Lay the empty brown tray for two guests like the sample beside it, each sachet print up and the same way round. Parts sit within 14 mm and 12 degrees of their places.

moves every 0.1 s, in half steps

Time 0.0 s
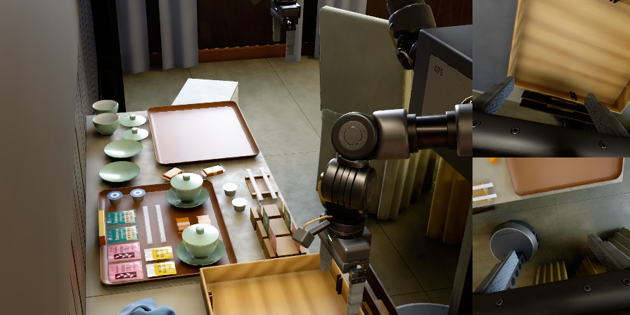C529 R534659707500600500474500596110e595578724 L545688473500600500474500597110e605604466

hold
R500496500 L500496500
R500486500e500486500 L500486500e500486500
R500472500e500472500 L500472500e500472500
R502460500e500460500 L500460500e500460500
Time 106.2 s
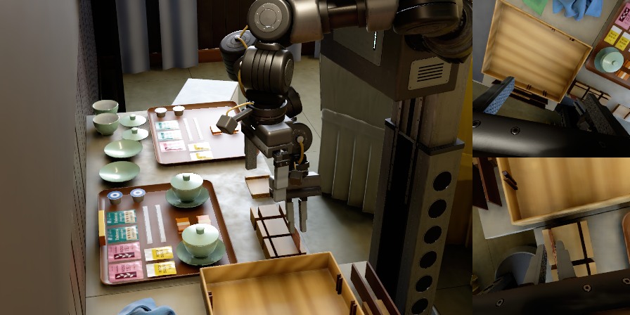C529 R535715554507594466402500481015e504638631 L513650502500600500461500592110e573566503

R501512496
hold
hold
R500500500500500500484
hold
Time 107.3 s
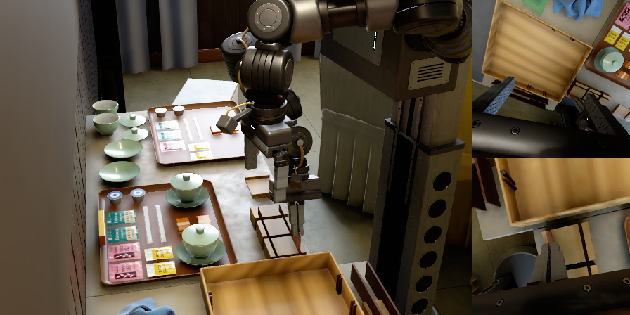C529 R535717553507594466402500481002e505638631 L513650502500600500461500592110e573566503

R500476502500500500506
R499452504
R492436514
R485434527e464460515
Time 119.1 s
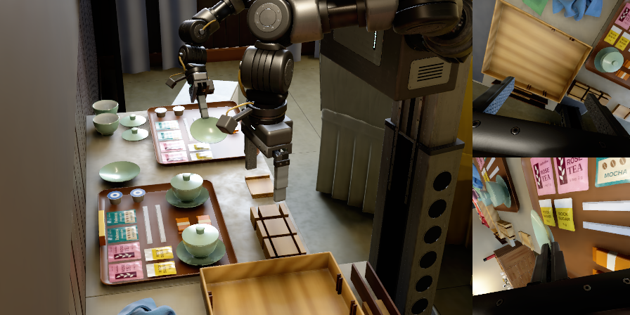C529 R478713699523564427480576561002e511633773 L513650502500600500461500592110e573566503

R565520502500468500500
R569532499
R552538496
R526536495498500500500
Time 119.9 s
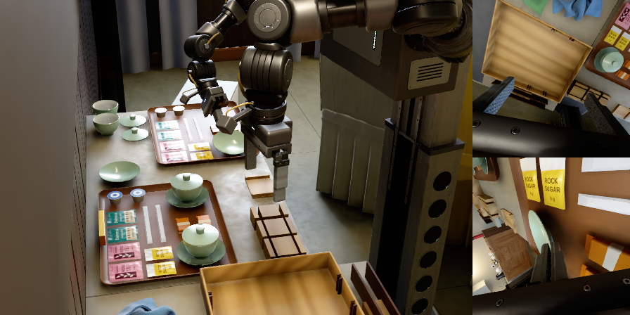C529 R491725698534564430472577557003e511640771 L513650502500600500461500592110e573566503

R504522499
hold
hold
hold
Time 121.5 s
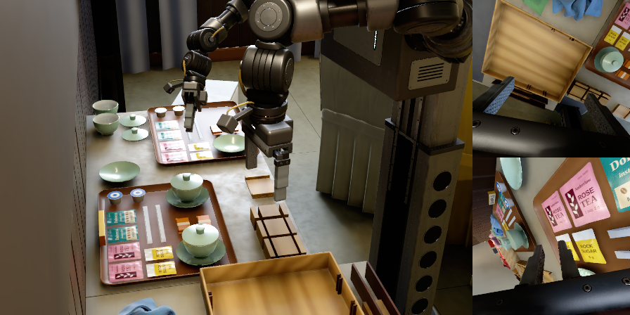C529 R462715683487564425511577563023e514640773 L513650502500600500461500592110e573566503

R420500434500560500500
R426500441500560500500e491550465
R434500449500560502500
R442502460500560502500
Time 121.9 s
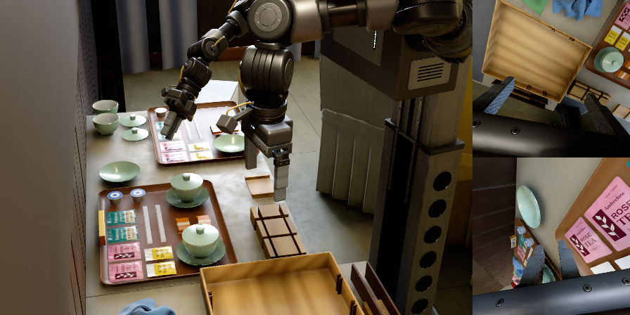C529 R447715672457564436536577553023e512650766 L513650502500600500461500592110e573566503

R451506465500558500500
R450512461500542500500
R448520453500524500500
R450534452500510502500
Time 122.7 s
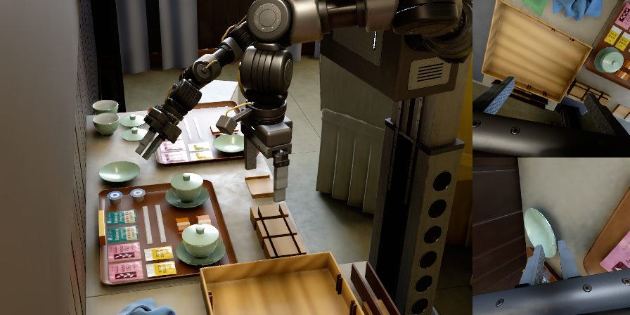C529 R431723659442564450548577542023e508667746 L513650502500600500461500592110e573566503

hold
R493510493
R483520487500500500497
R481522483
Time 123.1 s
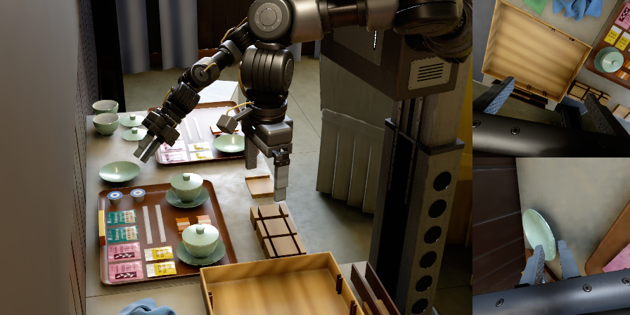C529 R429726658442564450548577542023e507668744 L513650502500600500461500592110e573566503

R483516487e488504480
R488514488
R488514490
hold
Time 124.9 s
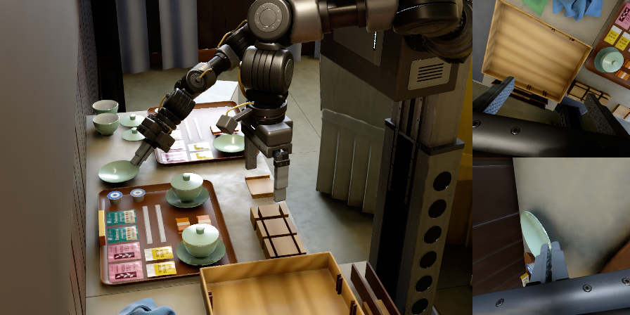C529 R426728655442564449548577542003e505669740 L513650502500600500461500592110e573566503

R510438521
R520438543
R531448580500498500500
R537460609498494500500e531430602
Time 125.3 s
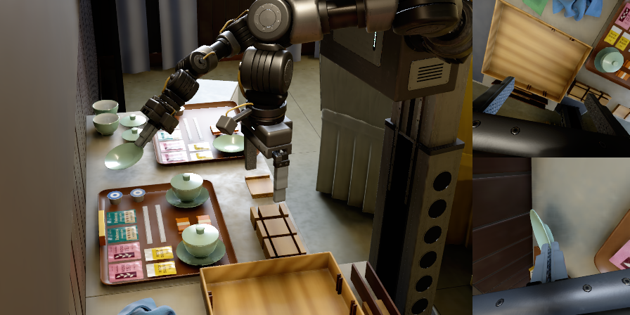C529 R430716664442564450548577543002e507662751 L513650502500600500461500592110e573566503

R538478625498492500500e538420607
R536488628498490500500
R539496629500490500500
R540496629500492500500
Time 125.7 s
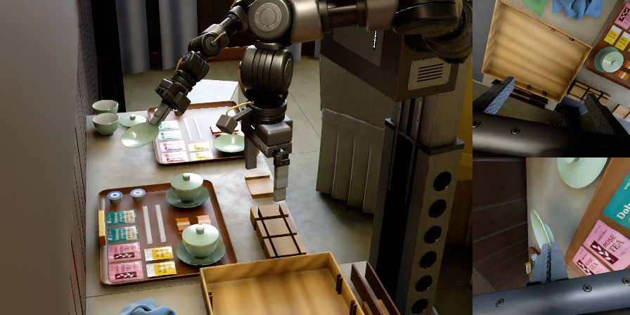C529 R439713690446564446545577545002e515645772 L513650502500600500461500592110e573566503

R548498623500492500500
R554498622500492500500
R563500618500492500500
R570500615500492500500
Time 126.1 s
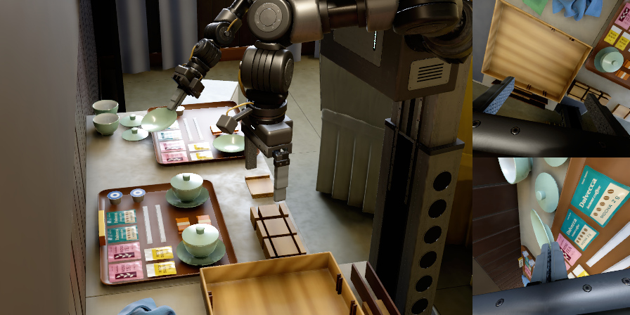C529 R450712715449564443543577548002e522624783 L513650502500600500461500592110e573566503

R577498608500492500500
R583498605500492500500
R590498599500492500500
R595500594500492500500
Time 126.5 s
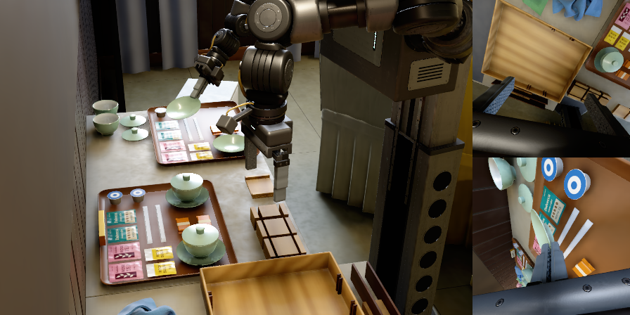C529 R467712736453564440540576551002e521607784 L513650502500600500461500592110e573566503

R599504591500490500500
R596510586498490502500
R580526570498492502500
R563542551
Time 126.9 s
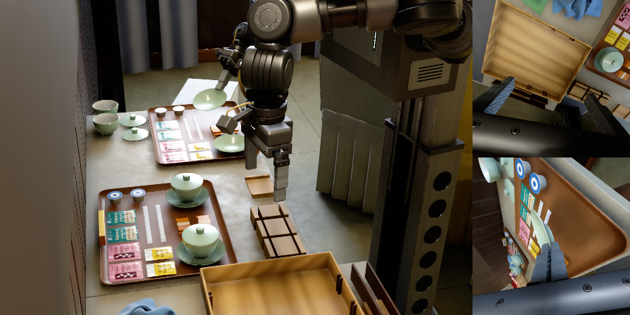C529 R487714753457564436536577553002e523607785 L513650502500600500461500592110e573566503

R533548526500500500500
R513544506
R499536496
R499532496
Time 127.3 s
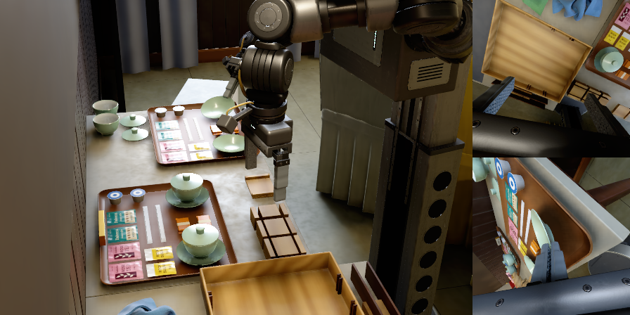C529 R491723756457564436536577553002e527616786 L513650502500600500461500592110e573566503

R498528498
R500528500500500500520
R500520500
hold
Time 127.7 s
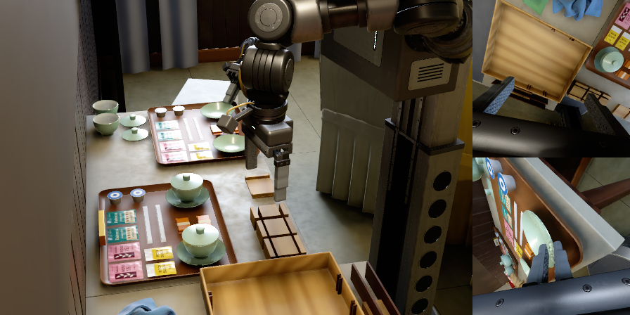C529 R491728756457563436535577553017e530622787 L513650502500600500461500592110e573567503

hold
hold
hold
R500500500
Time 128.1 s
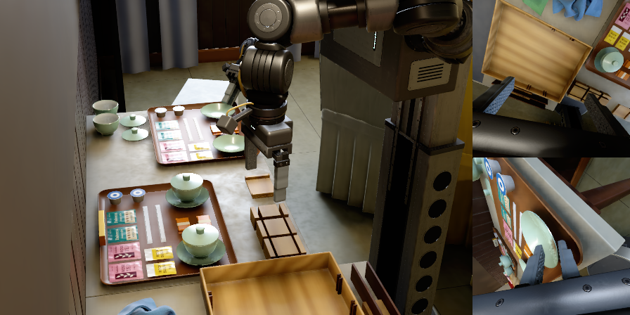C529 R491728756457564436535577553022e530621787 L513650502500600500461500592110e573566503

hold
hold
R509480515
R511458524502500500540
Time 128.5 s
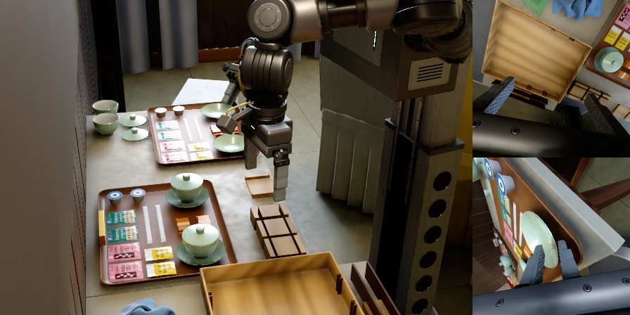C529 R491727757457564436535577553022e529620787 L513650502500600500461500592110e573566503

R487434517502500500540
R455424496505496503540
R435440480514482512540
R425466467526468520540
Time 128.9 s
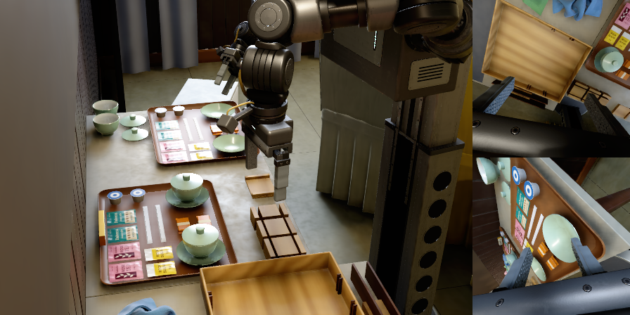C529 R485713758458566438530575559068e522607785 L513650502500600500461500592110e573566503

R410484456533462524540
R397488448535460526500
R387490442535462524500
R383490441533464522500
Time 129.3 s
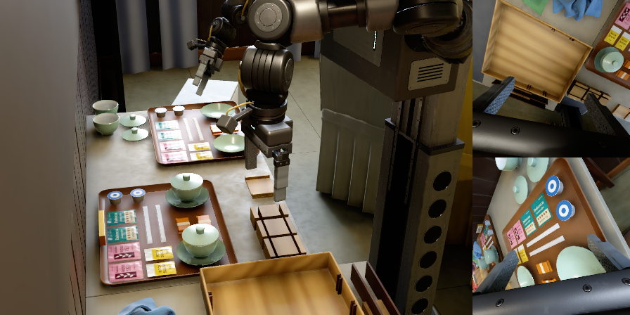C529 R464711748462573443499561579108e519602783 L513650502500600500461500592110e573566503

R395492449528468519500
R409494458525474516500
R418492463523478514500
R424492463521478514500
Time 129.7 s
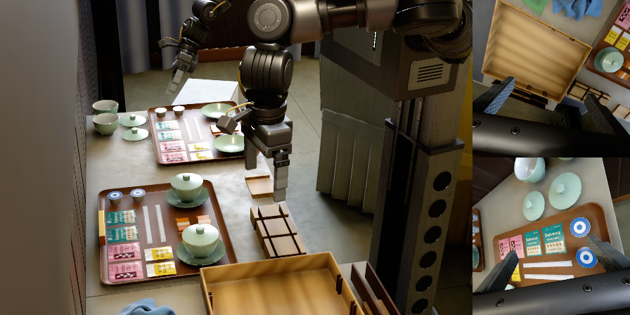C529 R444709739463578450476544587108e522619784 L513650502500600500461500592110e573566503

R423494458521474514500e464610452
R414496453525472516500e440598432
R403494447528470517500e423584413
R405494449530466521500e418558410
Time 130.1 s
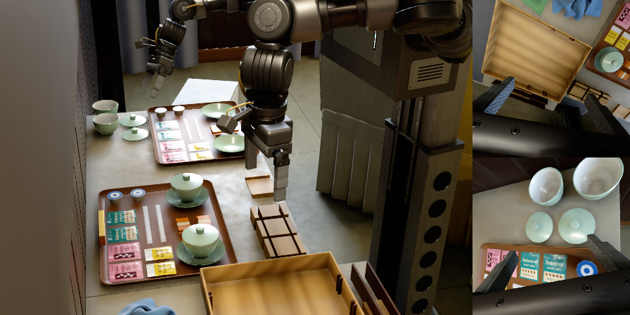C529 R425708730463582457455525586108e511640771 L513650502500600500461500592110e573566503

R416496455533462522500e426526420
R422502462530468521500
R422508462521480514500
R428524463510490508500
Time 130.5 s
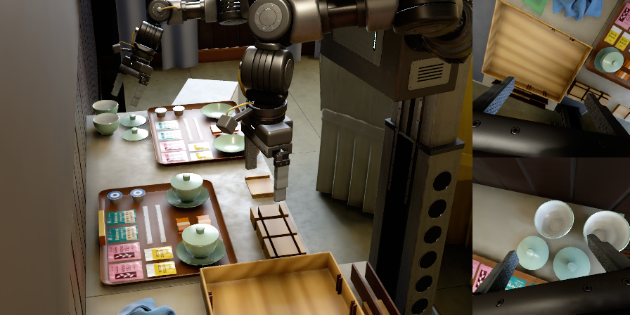C529 R408708721461585464436502576108e496643754 L513650502500600500461500592110e573566503

R440540464
R463536478502500502500
R484516493
hold
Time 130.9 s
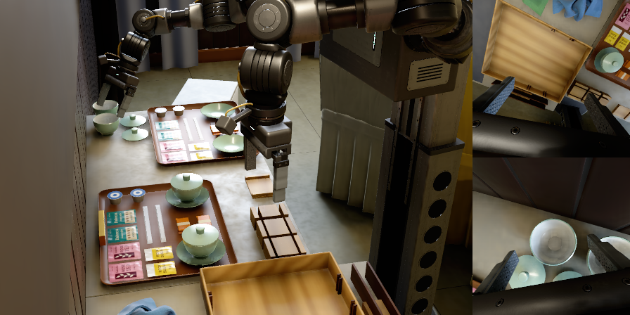C529 R400714716460585465434500575108e487644743 L513650502500600500461500592110e573566503

R503500504
hold
R493514495
R486528490500500500492
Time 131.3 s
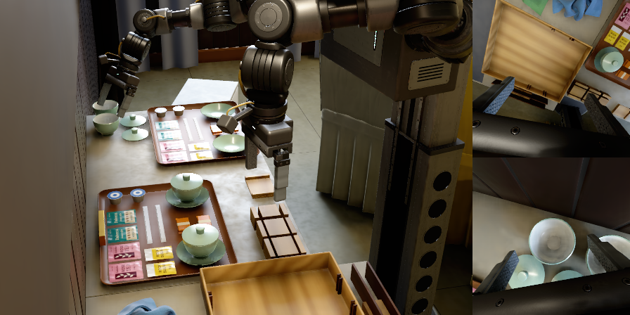C529 R400714717460585465434500575108e487644742 L513650502500600500461500592110e573566503

R483534487
R484528489
R488526488500502500500
R489528486
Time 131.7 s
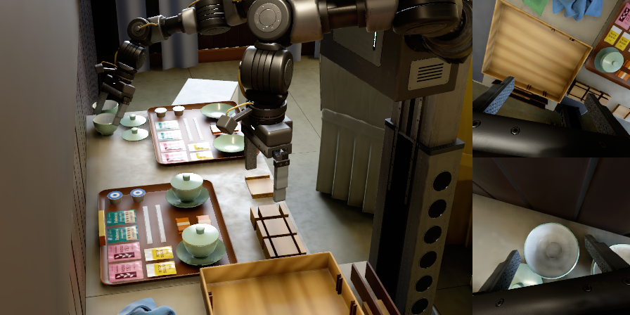C529 R396722714460585465434500575100e482643732 L513650502500600500461500592110e573566503

R492520491e466474425
R493506497e475476452
Re491490483
R500500502500500500476
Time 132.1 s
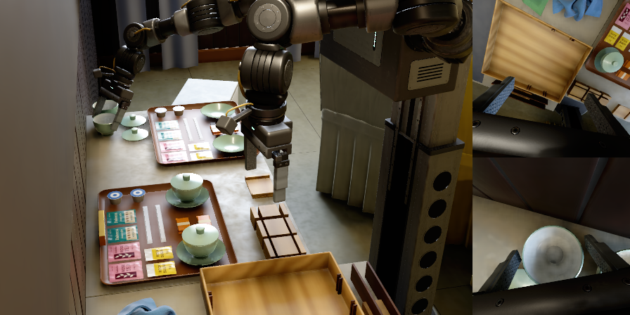C529 R395724712460585465435500576100e477640723 L513650502500600500461500592110e573566503

hold
hold
hold
hold
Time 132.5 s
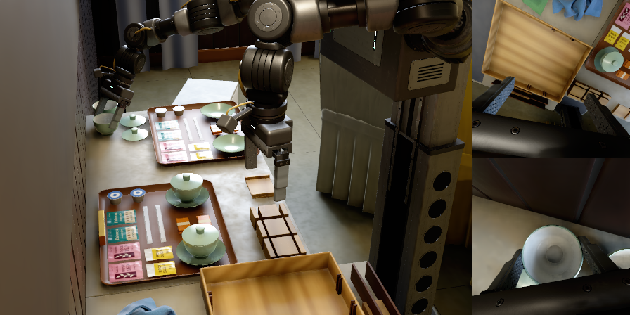C529 R395724713460585465435500576082e477640723 L513650502500600500461500592110e573566503

R500500500500500500492
hold
hold
R509498492500500498500e514518530
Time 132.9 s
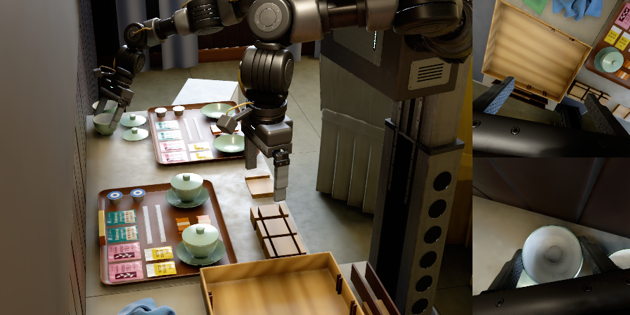C529 R395724713460585465435500576082e477640723 L513650502500600500461500592110e573566503

R510484498e531530559
R507472507e536528560
R506468511500500502500e525516548
R509472504e519508537
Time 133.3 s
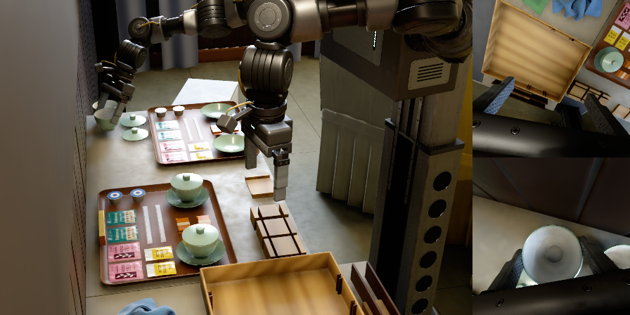C529 R397719713460585466435500576082e483645733 L513650502500600500461500592110e573566503

R528476497500498500500e532516551
R551474490500496500500
R571472489498494500500
R590474483498482500500
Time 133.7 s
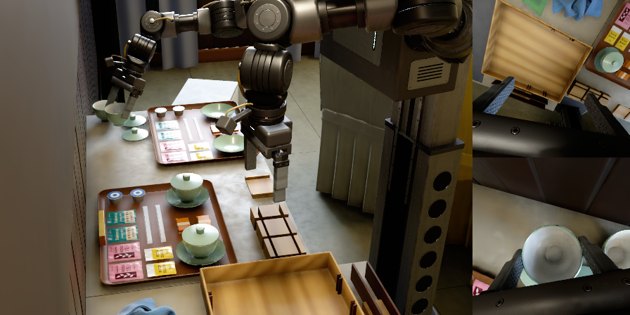C529 R408714711461585465433500574082e493649746 L513650502500600500461500592110e573566503

R607482476498466500500
R620490469500462500500
R626494466500464498500
R630496465498468498500
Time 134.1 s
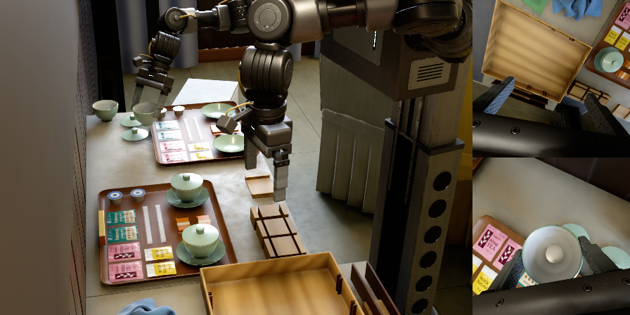C529 R432712705470585457417499555082e506651760 L513650502500600500461500592110e573566503

R628496466498470498500
R630496467498470498500
R628496468500470498500
R630498465498468500500
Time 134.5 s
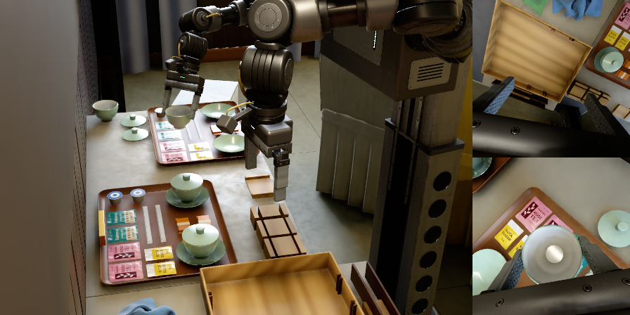C529 R458711698480585451407499537082e517649770 L513650502500600500461500592110e573566503

R628498466498468500500
R626500468498464498500
R620502469500458498500
R604510470500466498500
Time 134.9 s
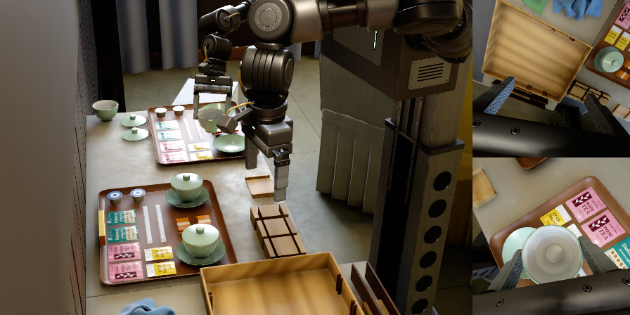C529 R483711691493585448401499512082e524646776 L513650502500600500461500592110e573566503

R590518471500482498500
R568530473
R545540477
R524542485
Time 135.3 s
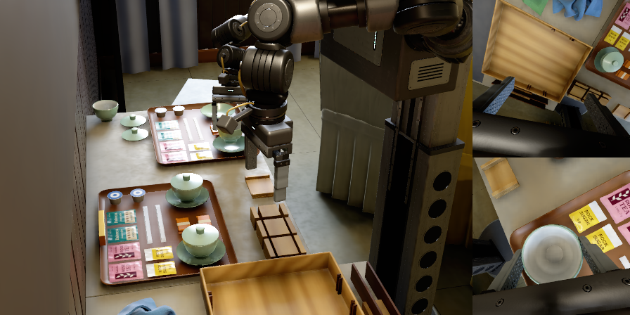C529 R496718686496585447400500507082e529651775 L513650502500600500461500592110e573566503

R509536494500500502520
R502522498
R500508500500500500500
hold
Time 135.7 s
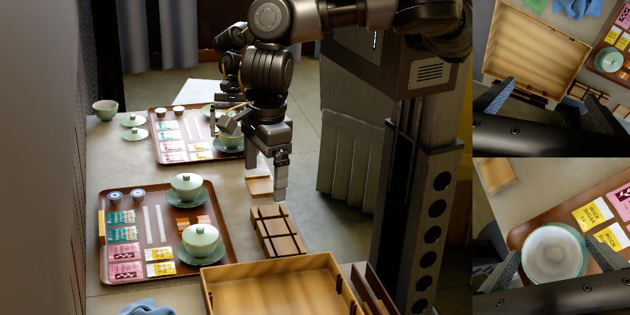C529 R496722685496585447400500507102e531654774 L513650502500600500461500592110e573566503

hold
hold
R500480512
R497458527
R475442539
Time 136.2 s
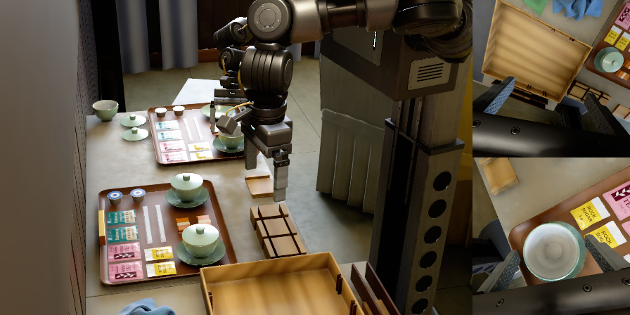C529 R496719687496585447400500507102e530649777 L513650502500600500461500592110e573566503

R451440542500502500506
R436456540500514500500
R433476535500528500500
R429488534500542500500
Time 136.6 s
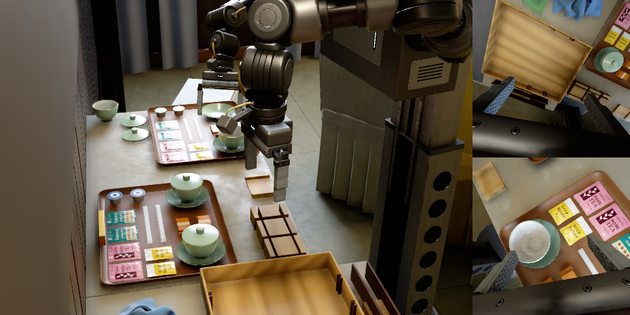C529 R485709696491585448401500517108e527638781 L513650502500600500461500592110e573566503

R422490537500552500500
R405494544500556500500
R386496552500558500500
R374498554500558502500
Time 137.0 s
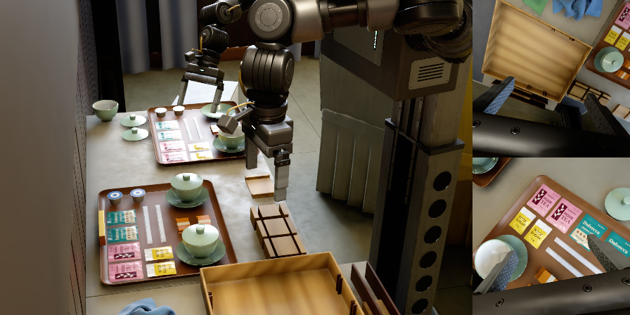C529 R466707706473585455415500552108e526637781 L513650502500600500461500592110e573566503

R371498559500558502500
R373498561500558500500
R375496560500558500500
R373496561502558500500
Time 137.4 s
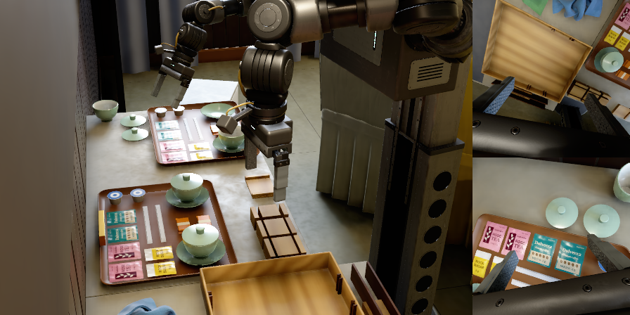C529 R440707718457585469443501582108e520643775 L513650502500600500461500592110e573566503

R377498560502556502500
R384498554502558502500
R399500549502558500500
R418500542502558500500
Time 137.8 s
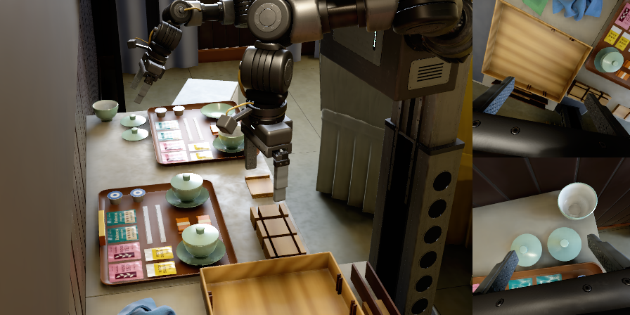C529 R416707730448585489481501598108e508649764 L513650502500600500461500592110e573566503

R435504535502554502500
R436510530502536502500
R432518529
R437532524500504500500
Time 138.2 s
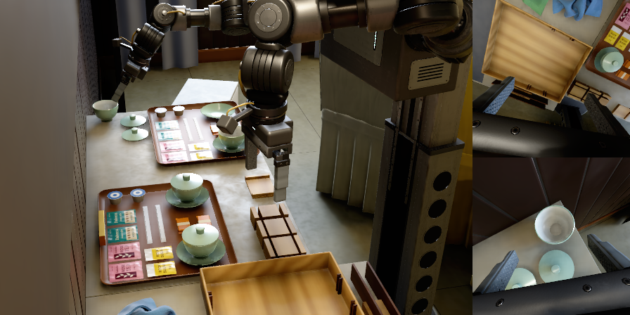C529 R402709737447585503507500600108e499650753 L513650502500600500461500592110e573566503

R448542518
R469532510502500502500
hold
hold
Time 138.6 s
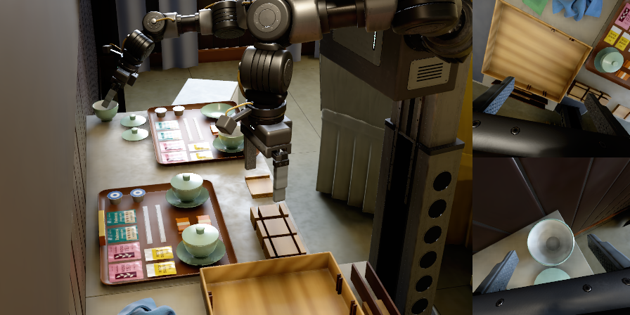C529 R395715740447585504508500600108e495650747 L513650502500600500461500592110e573566503

hold
hold
hold
R498502498
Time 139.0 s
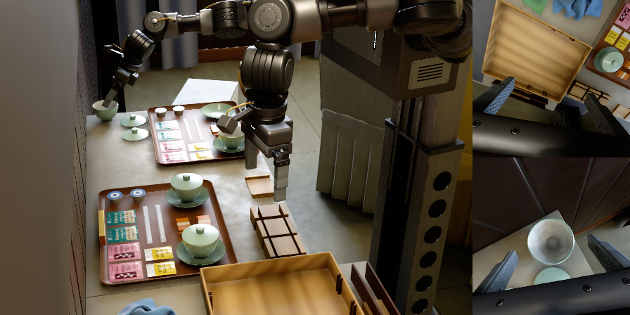C529 R395715740447585504508500600108e495651747 L513650502500600500461500592110e573566503

R497500496
R499500496
hold
hold
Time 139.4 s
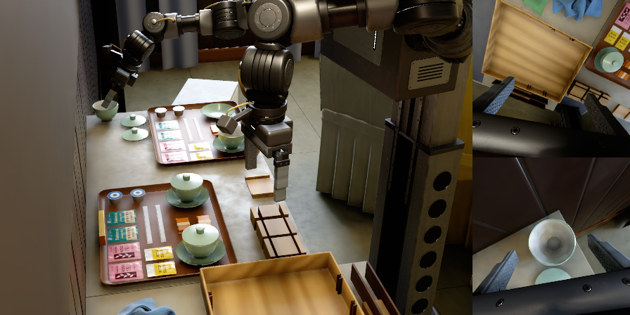C529 R395715740447585504507500600108e494651747 L513650502500600500461500592110e573566503

hold
R490514502
R482530501500500500492
R480534500
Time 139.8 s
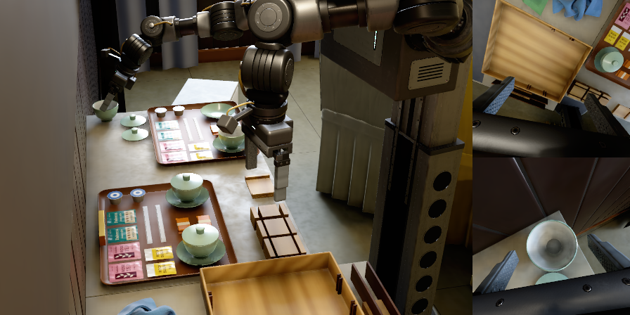C529 R393719740447585504507500600108e493651744 L513650502500600500461500592110e573566503

R480528502
R482524503
R486522503
R492514500
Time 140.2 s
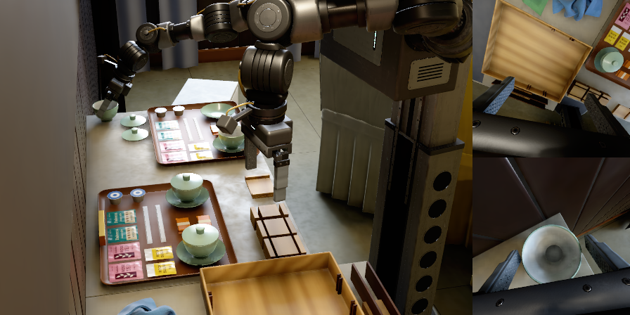C529 R390724740447585504507500600100e488650738 L513650502500600500461500592110e573566503

hold
hold
R500500502500500500476
hold
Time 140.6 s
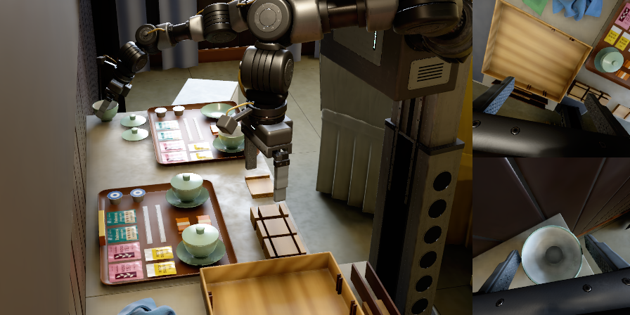C529 R389724740447585504507500600095e488650736 L513650502500600500461500592110e573566503

hold
hold
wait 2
R502500500500500500492
hold
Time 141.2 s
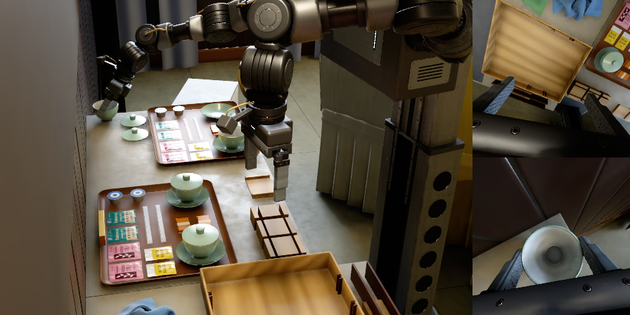C529 R389724740447585504507500600082e488650736 L513650502500600500461500592110e573566503

hold
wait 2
R510474500
R527452501
R560444507498496500500
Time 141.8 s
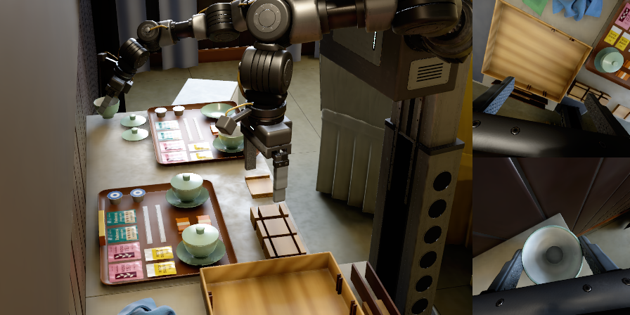C529 R392720740447585505508499600082e491651742 L513650502500600500461500592110e573566503

R593452509498492500500
R616464513500484500500
R624480511500474500500
R626490511500472500500
